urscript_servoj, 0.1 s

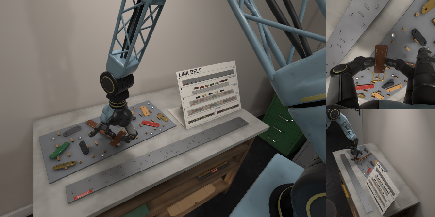R joints 4 42 10 115 -12 19 -15, 662 58 77, 7 5 -100, 87 49 9, 24, tips 0 -26 158, 30 107 171, 0 22 161, -30 95 176. Torso joints 550. Camera 161 298 633, 57 -57 -59, -67 -74 6
servoj([0.0713, 0.7252, 0.1782, 2.0147, -0.2086, 0.3400, -0.2578])
rq_move(215)
set_thumb([0.000, -0.026, 0.158])
set_index([0.030, 0.107, 0.171])
set_middle([0.000, 0.022, 0.161])
set_ring([-0.030, 0.095, 0.176])
set_torso([0.550])

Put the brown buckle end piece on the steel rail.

servoj([0.1194, 0.7347, 0.2669, 2.0218, -0.3148, 0.3682, -0.4560])
rq_move(239)
set_thumb([0.000, -0.021, 0.156])
set_index([0.030, 0.108, 0.170])
set_middle([0.000, 0.013, 0.156])
set_ring([-0.030, 0.094, 0.176])
